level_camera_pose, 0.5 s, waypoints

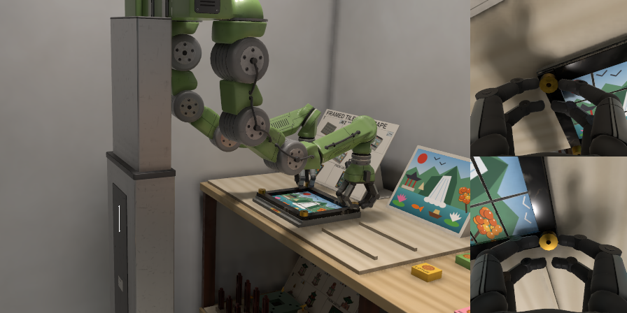R 400 536 1636, 0 100 0, 96 0 28, 24, tips 18 -20 130, 18 20 132, -18 12 128, -18 -11 128. L 261 536 1874, -1 100 0, 9 0 -100, 24, tips 18 20 131, 18 -20 132, -18 -13 129, -18 12 129. Base. Camera 581, 1 22 97, 100 -3 0
R600634659500600500596500528024t500500500i500500500m500500500r500500500 L565634719499600500509500400024t500500500i500500500m500500500r500500500 B500500500

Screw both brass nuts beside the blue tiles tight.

R603634662500600501518499598030t500498500i500503499m500509502r500490502 L568634715500600501594501466028t500502500i500498499m500492501r500510501
